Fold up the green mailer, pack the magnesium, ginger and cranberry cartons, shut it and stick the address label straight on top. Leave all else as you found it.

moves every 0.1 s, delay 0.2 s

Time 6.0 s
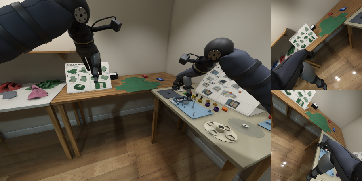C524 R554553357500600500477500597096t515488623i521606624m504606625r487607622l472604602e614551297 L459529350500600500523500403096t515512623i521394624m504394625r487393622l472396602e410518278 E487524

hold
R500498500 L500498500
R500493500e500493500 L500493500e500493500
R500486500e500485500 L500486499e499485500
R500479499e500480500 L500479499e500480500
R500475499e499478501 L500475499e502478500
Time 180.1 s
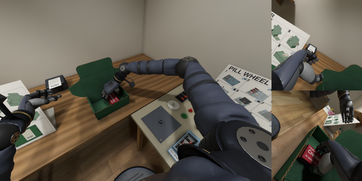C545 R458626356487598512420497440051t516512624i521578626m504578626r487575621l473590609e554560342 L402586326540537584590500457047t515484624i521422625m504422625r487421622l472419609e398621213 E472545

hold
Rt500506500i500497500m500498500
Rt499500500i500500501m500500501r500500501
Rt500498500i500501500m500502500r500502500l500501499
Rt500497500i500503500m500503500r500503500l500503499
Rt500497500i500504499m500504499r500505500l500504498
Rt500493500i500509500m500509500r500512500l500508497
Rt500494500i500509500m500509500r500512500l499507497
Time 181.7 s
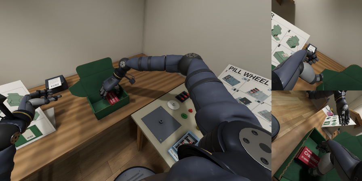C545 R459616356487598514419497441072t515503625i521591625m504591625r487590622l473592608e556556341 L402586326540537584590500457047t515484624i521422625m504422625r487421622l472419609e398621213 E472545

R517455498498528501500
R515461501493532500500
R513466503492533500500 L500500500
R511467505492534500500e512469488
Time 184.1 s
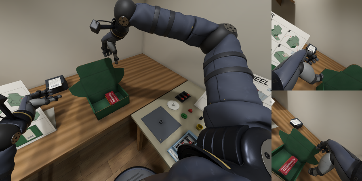C545 R467560365495600505431493572072t515503625i521591625m504591625r487591622l473592608e566530336 L402586326540537584590500457047t515484624i521422625m504422625r487421622l472419609e398621213 E472545

Re491525507
Re491524506
hold
hold
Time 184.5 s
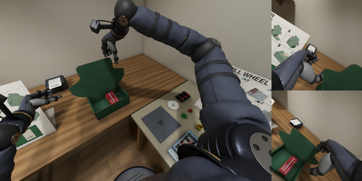C545 R467560365495600505431492572072t515503625i521591625m504591625r487591622l473592608e563541339 L402586326540537584590500457047t515484624i521422625m504422625r487421622l472419609e398621213 E472545

hold
hold
Lt500502501i500497501m500503499r500501500
Lt500509502i498489502m500516491r500509498l501504500
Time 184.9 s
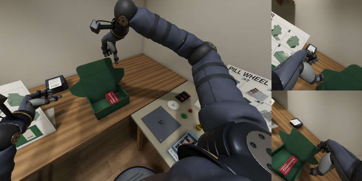C545 R467560365495600505431493572072t515503625i521591625m504591625r487591622l473592608e561545340 L402586326540537584590500457047t515484624i521422625m504422625r487421622l472419609e398621213 E472545

Lt500518500i496479500m501529474r501528483l504524494
Lt500521499i495479498m502529457r502537458l506538477
Lt501515498i496487498m501516464r502525452l505534457
Lt501511498m500504479r501508465l502515459
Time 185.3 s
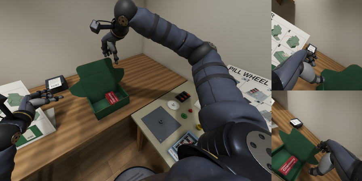C545 R467560365495600505431493572072t515503625i521591625m504591625r487591622l473592608e561544340 L402586326540537584590500457057t515498626i518406627m505447606r488443611l475437606e398621213 E472545

Lt500506499i499497499m501502493l500502476
Lm501500496
hold
Ll501500499
